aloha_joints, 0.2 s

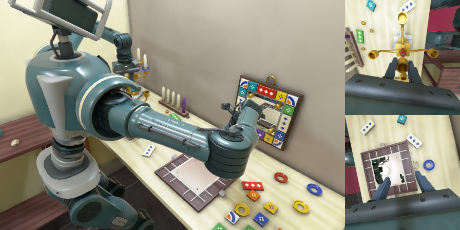R joints 89 77 -100 101 -68 71 -71, 417 -334 152, 0 42 -91, 100 0 0, 67. L joints 117 46 -102 133 109 -83 160, 304 144 263, 0 0 -100, -97 25 0, 28. Torso joints 404. Base. Camera -180 -712 707, 57 63 -53, 75 -66 1
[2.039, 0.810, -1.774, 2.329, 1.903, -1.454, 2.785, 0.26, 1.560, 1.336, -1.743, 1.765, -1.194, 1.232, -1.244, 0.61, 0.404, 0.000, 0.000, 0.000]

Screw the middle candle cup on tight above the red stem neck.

[2.019, 0.806, -1.787, 2.345, 1.876, -1.435, 2.802, 0.15, 1.560, 1.337, -1.743, 1.766, -1.194, 1.231, -1.244, 0.61, 0.404, 0.000, 0.000, 0.000]
